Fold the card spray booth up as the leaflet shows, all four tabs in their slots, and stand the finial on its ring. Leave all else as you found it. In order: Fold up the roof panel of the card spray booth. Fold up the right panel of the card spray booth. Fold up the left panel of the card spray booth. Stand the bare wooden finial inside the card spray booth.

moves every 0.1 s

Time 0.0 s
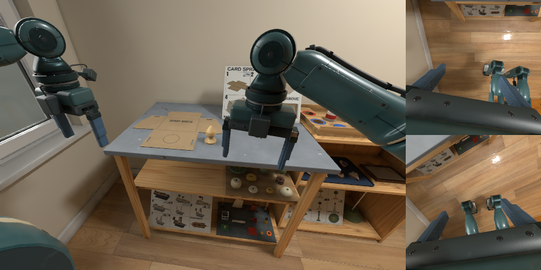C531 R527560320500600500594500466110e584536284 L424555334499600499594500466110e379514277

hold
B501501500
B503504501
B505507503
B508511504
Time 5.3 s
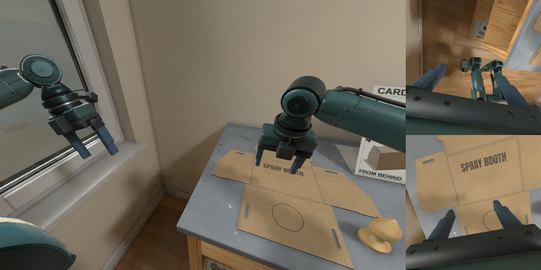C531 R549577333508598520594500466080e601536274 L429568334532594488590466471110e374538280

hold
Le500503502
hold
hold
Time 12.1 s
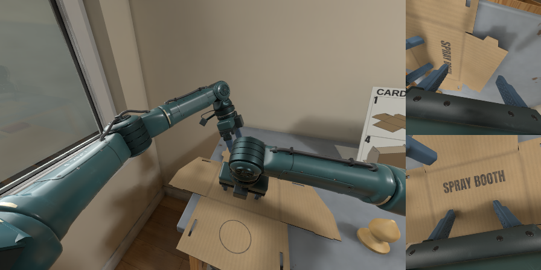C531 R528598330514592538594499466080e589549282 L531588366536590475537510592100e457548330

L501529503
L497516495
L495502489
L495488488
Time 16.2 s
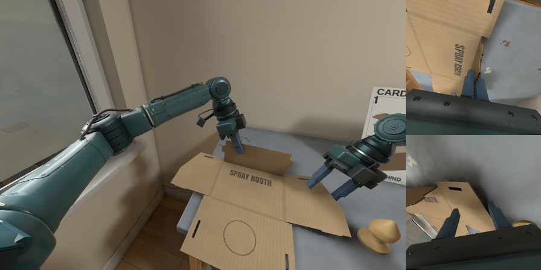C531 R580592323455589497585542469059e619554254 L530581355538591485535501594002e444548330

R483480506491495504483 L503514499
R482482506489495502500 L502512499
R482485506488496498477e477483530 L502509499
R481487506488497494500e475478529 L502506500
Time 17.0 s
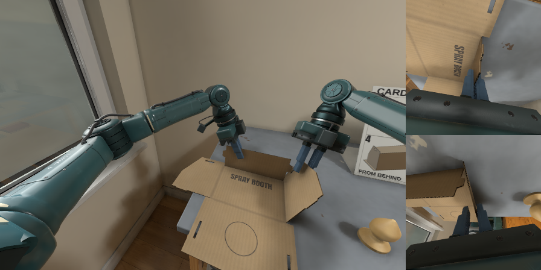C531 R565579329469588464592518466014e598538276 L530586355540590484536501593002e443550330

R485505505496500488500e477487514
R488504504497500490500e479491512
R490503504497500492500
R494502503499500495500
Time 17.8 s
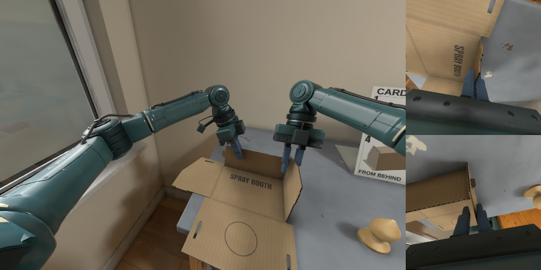C531 R559581331485590458594499465014e588534282 L530586355540590484536501593002e443551330

hold
hold
L504503497501499500533
hold
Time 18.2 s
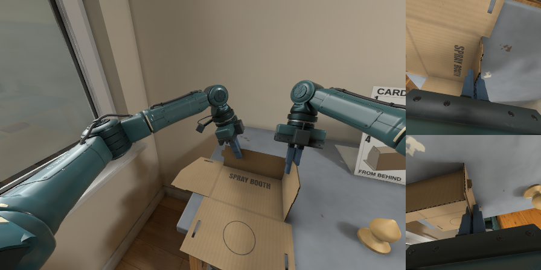C531 R560581330485590458593499464002e588534282 L529586355540590484535501594003e442551330

hold
hold
L500500501
hold
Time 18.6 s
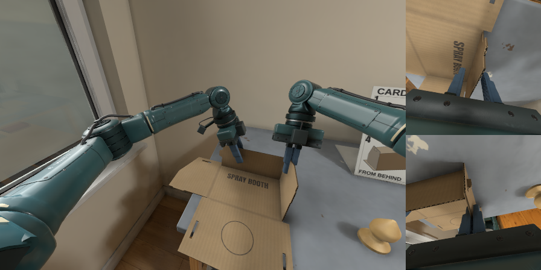C531 R558581331485590458594500465002e588534282 L530587354540590485535500594035e443551330

L499498501500500500515
L494488502501502500500
L488477504502505499519
L483471506503510498500
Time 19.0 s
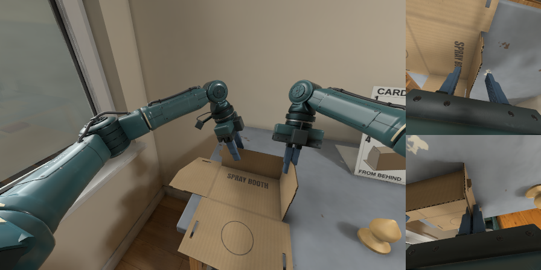C531 R558581331485590458594500465002e588534282 L529583355540591485537499593052e441549330

L480472508504513498500e491485500
L480482508505515498500
L482492508506517497500
R500500501501500500500 L484499508506517497500
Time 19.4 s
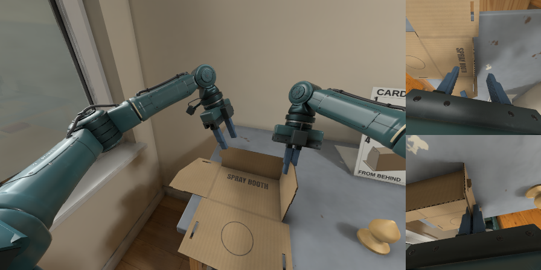C531 R558581331484590458594500465002e588535282 L519573359540590483558490581058e437545329

R500500501502500499500 L485501507505517497500
R501498503503500499500 L486502506505517497500
R502497504505500498500 L486503507506517497500
R502495505507500497500 L486504507506517497500
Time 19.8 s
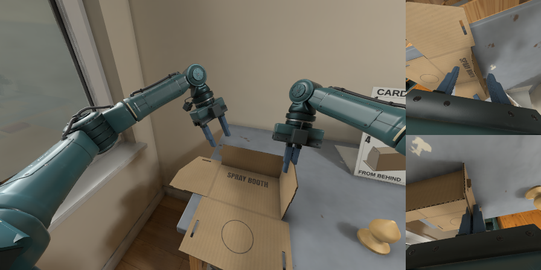C531 R559581331485591460594500465002e588533281 L514574361539590480574482565058e435546329

R503495506508500497500 L486503506506517497500
R502495507508500497500 L486503507506517497500
R502495507509501497500 L485503508506517497500
R503495506509501496500 L485504507506517498500
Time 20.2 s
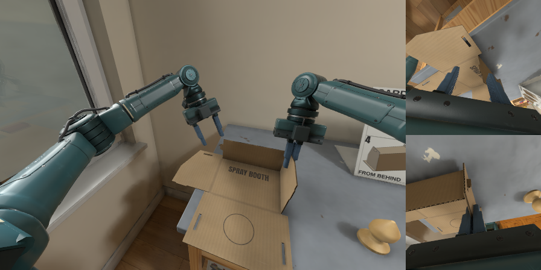C531 R560578334489595472594500465002e591531280 L507575365538590478588472538058e433547329

R503495506509500496500 L486503507506517498500
R502495506509500497500 L486503507506517497500
R502496506509500497500 L485503507506517497500
R502497505508500497500 L485504506506517497500
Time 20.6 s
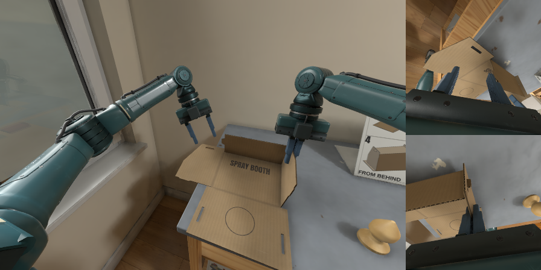C531 R560575336493598483594500465002e594528277 L500577368536590476593466511058e431548328

R501498504506500497500 L486504506506517497500e496497500
R501499503505500498500 L487506507506517497500
R501500502504500498500 L488508506506517497500
L490513505505517497500
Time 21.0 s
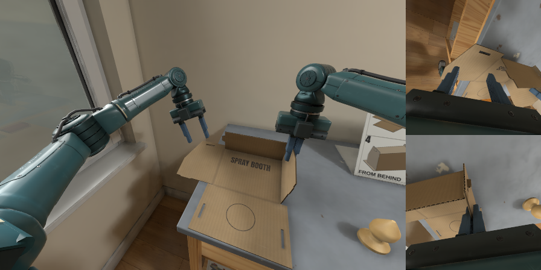C531 R561574337495599488594500465002e595527277 L494579371534591475591462483058e430547328

R501501501 L493519504506517497500
L499530502506517497500
L504536499505516498500
L511521495503510499500
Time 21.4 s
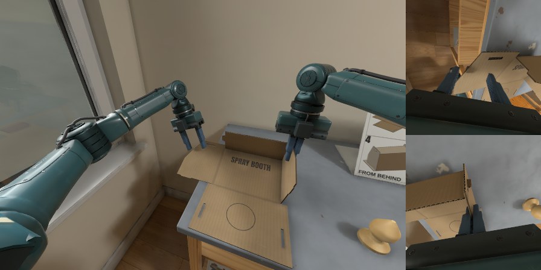C531 R561574337496599488594500465002e595527276 L493591371531591474581460457058e430553328

L514500492
L511485490
L508478488
L509473485500500499500e497489501
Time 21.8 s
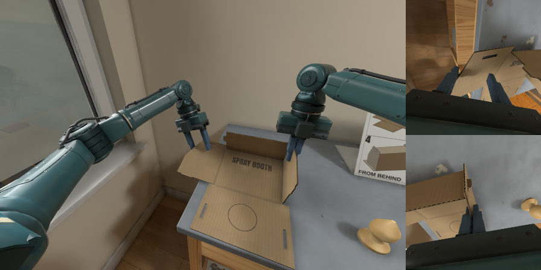C531 R562574337497599488594499465002e595527276 L497587368530592474580461455059e431552328

L513471483500500499483e498486501
L514475484500499502500e504490501
L515480486501498505473e510491502
L516484487502496508500e514488503
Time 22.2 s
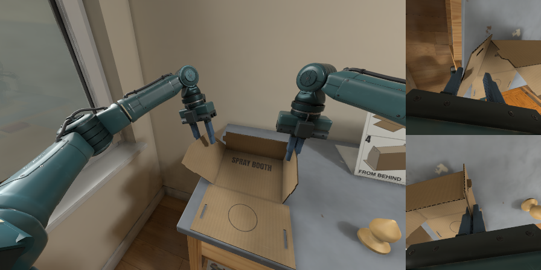C531 R561574337497599488594499466002e595527276 L502576361527593476582465455038e432546329

L518488488504495510482e518487504
Re502500498 L519495490505495512500e523486503
L519499492505495513492e527482503
L517502494504495512500e524480501
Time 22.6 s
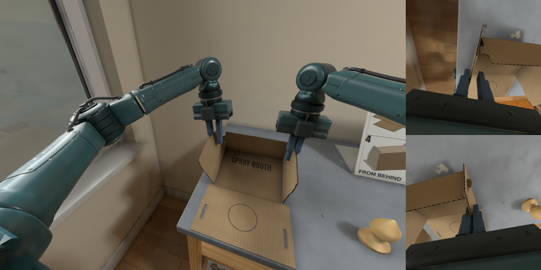C531 R561574337497599488594499466002e595527276 L510573357511598484590483460014e442540330

L514503496503496511500e522483499
L512503497503496509500e521489499
L511503497503497507500e518495499
L506502498502498504500e512497500
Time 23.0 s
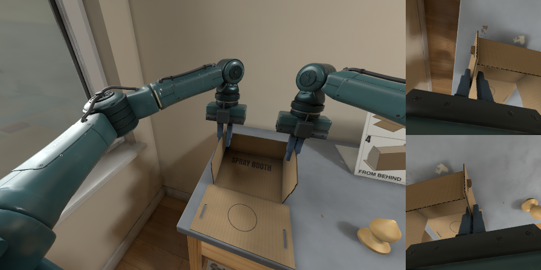C531 R561574337497599488594499465002e595527276 L515574356497599490594499465015e451534329

hold
L503501499
hold
L503501499500501499485
hold
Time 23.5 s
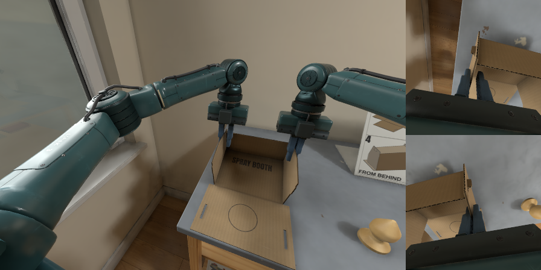C531 R562574337497599488594499465002e595527276 L515574356495599491594501466009e452534329

hold
hold
R495500503503500500500
R496497504507500499500 L504498499504501497500
